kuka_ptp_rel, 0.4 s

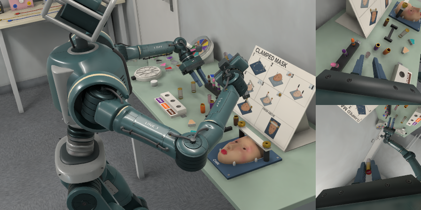R joints 67 44 -64 101 -39 29 75, 512 -12 384, 21 98 -1, -73 15 -67, 15. L joints 33 57 -28 63 -77 73 -76, 525 427 95, 34 -58 -74, -86 -51 0, 26. Torso joints 435. Base. Camera 64 -1430 1024, 11 87 -47, 98 -18 -11

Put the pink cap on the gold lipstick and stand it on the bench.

R: PTP_REL {A1 0.01, A2 0.03, A3 0.00, A4 0.06, A5 -0.01, A6 -0.03, A7 0.02}
R: GRIP(0.2)
L: PTP_REL {A1 0.31, A2 -4.29, A3 -1.64, A4 -3.47, A5 -1.63, A6 -2.44, A7 -1.79}
L: GRIP(34.6)
